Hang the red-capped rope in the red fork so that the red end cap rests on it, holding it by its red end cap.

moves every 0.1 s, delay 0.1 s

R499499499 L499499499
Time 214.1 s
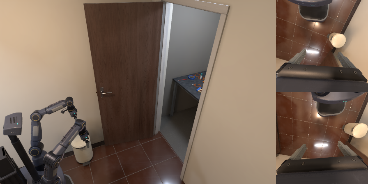C534 R384812502500600500436500577110e350772434 L339810574500600500436500577110e268773547

R499498499 L499498499
R499495500e500496501 L499496499e501496500
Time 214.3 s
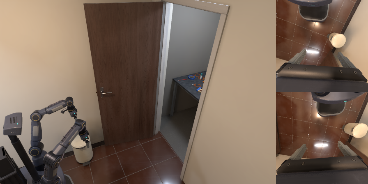C534 R384812501500600500436500577110e350772434 L339810574500600500436500577110e268773547

R499492500e500492501 L500492500e500492500
R499488500e500487500 L500487500e500487500
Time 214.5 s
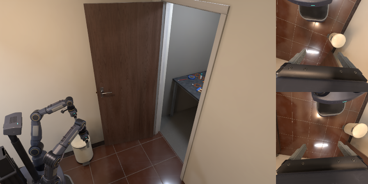C534 R384810502500600500436500577110e350771434 L339809574500600500436500577110e269773547

R500484499e501484500 L499484499e500484500
R500480499e501481500 L499480499e500481500
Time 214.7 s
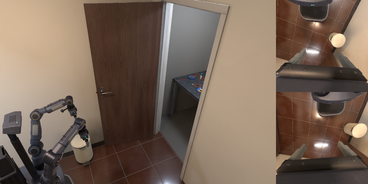C534 R384808502500600500436500577110e350769434 L339806574500600500436500577110e269770547

R499477499e500479501 L499477499e501480500
R499474500e500479502 L499474500e502480500
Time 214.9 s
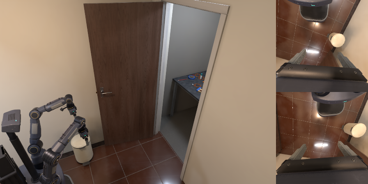C534 R384803502500600500436500577110e350765434 L339801574500600500436500577110e269766547

R499474500e501479502 L499474500e502479500
R499476499e501479501 L499476499e501479500
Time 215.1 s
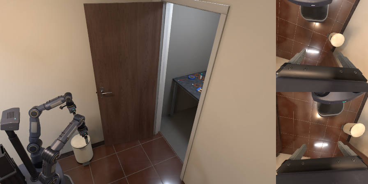C534 R384797502500600500436500577110e350760434 L339796574500600500436500577110e269762547

R499478499e500479500 L499478499e501479501
R499478499e500479500 L499478499e501479501
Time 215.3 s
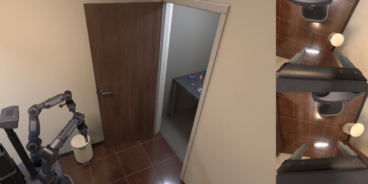C534 R384793502500600500436500577110e350756434 L339791574500600500436500577110e269757547

R499479500e501479501 L499478500e501479500
R499480500e500479500 L499479499e500479500
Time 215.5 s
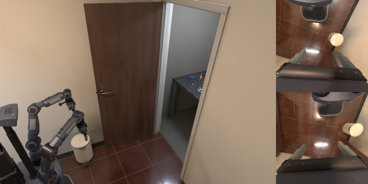C534 R384788502500600500436500577110e350751434 L339786574500600500436500577110e269753547

R499479499e500479500 L499479499e500479500
R499478499e500479500 L499479499e500479500
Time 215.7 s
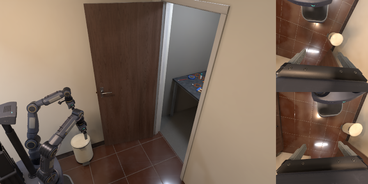C534 R384784502500600500436500577110e350747434 L339782574500600500436500577110e269748547

R500477499e501479501 L499478499e501479500
R499479500e501479501 L499479499e501479500
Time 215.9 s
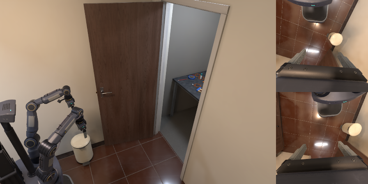C534 R384779502500600500436500577110e350742434 L339778574500600500436500577110e269744547

R499480500e500479500 L499479500e501479501
R499478499e500479500 L499478500e501479501
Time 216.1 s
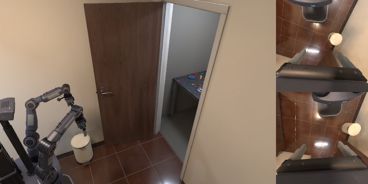C534 R384775502500600500436500577110e350738434 L339773574500600500436500577110e269739547

R499478499e500479500 L499478500e501479500
R499479499e500479500 L499479499e501479500
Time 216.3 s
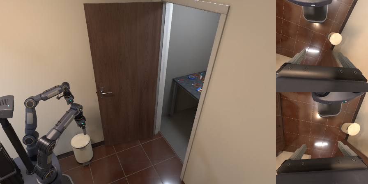C534 R384770502500600500436500577110e350733434 L339768574500600500436500577110e269735547

R499478500e500479501 L500478499e501479500
R499478500e500479501 L499478499e501479500
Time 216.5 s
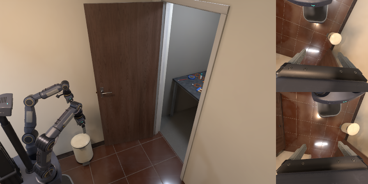C534 R384766502500600500436500577110e350729434 L339764574500600500436500577110e269730547

R499478499e501479501 L499478499e501479500
R499479499e501479500 L499478499e500479501
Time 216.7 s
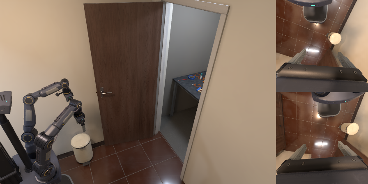C534 R384761502500600500436500577110e350724434 L339760574500600500436500577110e269726547

R499478499e500479500 L499478499e500479501
R499478499e500479501 L499479500e500479500
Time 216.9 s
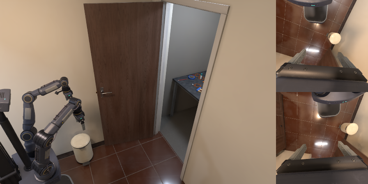C534 R384757502500600500436500577110e350720434 L339755574500600500436500577110e269721547

R499478499e500479501 L499479500e501479500
R499479499e500479500 L499479499e500479500
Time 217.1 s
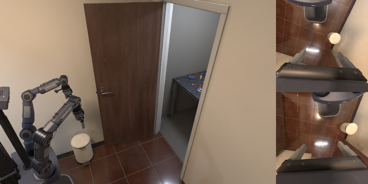C534 R384752502500600500436500577110e350715434 L339751574500600500436500577110e269717547

R499479500e501479500 L499478499e500479500
R499479499e501479501 L499479499e500479500
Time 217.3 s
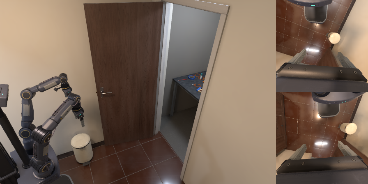C534 R384748502500600500436500577110e350711434 L339746574500600500436500577110e269712547

R499477499e500478501 L499477499e501478500
R499477499e500478501 L499477499e501478500
